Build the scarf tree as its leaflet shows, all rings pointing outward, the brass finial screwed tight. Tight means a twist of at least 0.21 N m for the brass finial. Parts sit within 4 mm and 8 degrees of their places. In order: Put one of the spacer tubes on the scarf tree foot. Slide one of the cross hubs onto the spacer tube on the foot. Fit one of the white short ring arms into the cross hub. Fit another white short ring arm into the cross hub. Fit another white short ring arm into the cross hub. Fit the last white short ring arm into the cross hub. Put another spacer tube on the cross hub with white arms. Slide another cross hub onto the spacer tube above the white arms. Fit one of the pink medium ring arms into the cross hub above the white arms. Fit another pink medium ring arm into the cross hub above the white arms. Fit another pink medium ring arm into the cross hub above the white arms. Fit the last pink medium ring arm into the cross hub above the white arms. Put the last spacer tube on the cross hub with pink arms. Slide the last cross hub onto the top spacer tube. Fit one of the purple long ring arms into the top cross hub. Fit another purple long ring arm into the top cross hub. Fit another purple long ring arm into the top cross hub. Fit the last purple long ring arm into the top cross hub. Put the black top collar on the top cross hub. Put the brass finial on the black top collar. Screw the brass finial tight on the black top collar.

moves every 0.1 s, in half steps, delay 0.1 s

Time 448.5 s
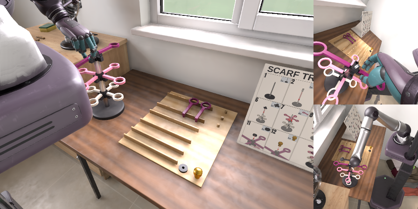C537 R432568419505600501589496454023t515528624i524565625m507565625r490542559l478541553e451458385

R523454465504496493500r500497504l500500503
R555466441507492486500r500498504l500500503
R594498427512486477500r500499504l500500502
R623528424515478472500r500500502l501499503
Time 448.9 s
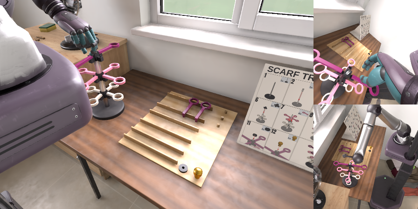C537 R437562413509600504590493456022t515528624i524566625m507566625r490540563l478540557e452451381

R640552430517464468500r500500502
R644562439516450470500
R631562455512434472500
R611558472508420480500
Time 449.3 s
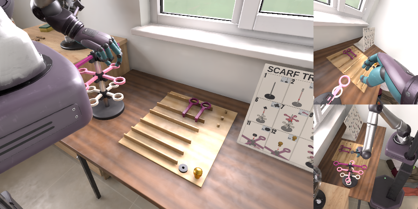C537 R461570403524596517595480475022t515528624i524566625m507566625r490540566l479539560e454448378

R580550494501408485500
R550542512495402488500
R526536527492400489500
R516532538489400490500
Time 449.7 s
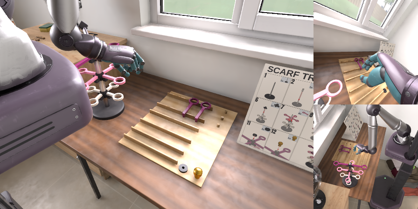C537 R474578403520594529593472526022t515528624i524566625m507566625r490540566l479539560e456452381

R517532541489400490500
R523534539489400490500
R535536532491400491500
R545540526490400493500
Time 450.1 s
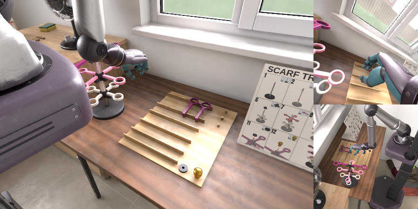C537 R477584410508595531561471573022t515528624i524566625m507566625r490540566l479539560e462456382

R558542519489402494500
R568544513488404494500
R580550506488406494500e571546489
R595554500486406493500e551562506
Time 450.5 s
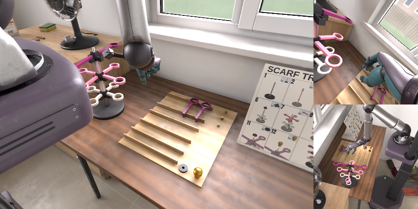C537 R486592413495597525511476596022t515528624i524566625m507566625r490540566l479539560e478461378

R607562493482404491500e544582516
R619564487479402489500e545598517
R625568481478402486500e544614516
R624568479479404484500e537628515
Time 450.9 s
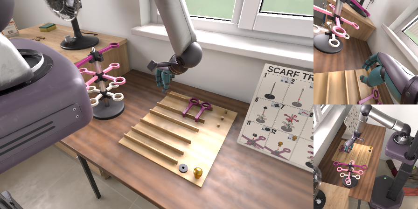C537 R504602413491599511457486589022t515528624i524566625m507566625r490540566l479539560e486473380

R606572478483416485500
R583580482489432487500
R553580489494454490500
R531572493497474494500
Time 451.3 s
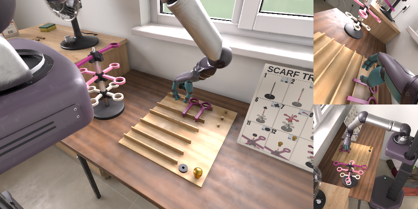C537 R521615409496600498420499560022t515528624i524566625m507566625r490540566l479539560e492494381

R513550497
R503526499
hold
hold
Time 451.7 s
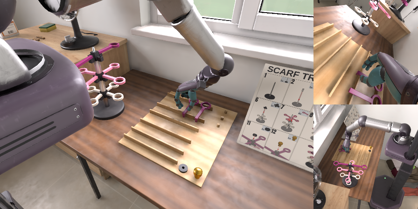C537 R524623409499600496416501554022t515528624i524566625m507566625r490540566l479539560e494506380

hold
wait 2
R501512498
R503524499
R504532497
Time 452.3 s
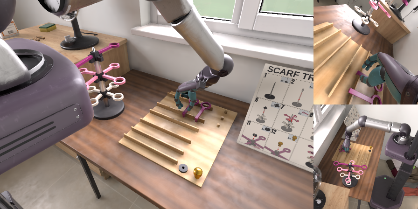C537 R524624409499600497416501554022t515528624i524566625m507566625r490540566l479539560e494506380

R501528498
R501516498
hold
hold
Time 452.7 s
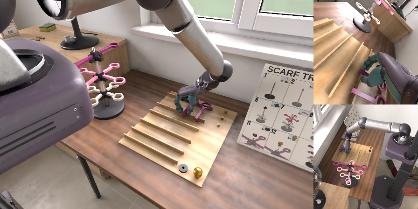C537 R524629409499600496416501554022t515528624i524566625m507565625r490540566l479539560e495511379

R499500497
Rm499500500
hold
Rt500505500i500495500m500495500
hold
Rt500505500i500495500
Rt500505500i500495500m500495500
Rt500505500i500495500m500495500
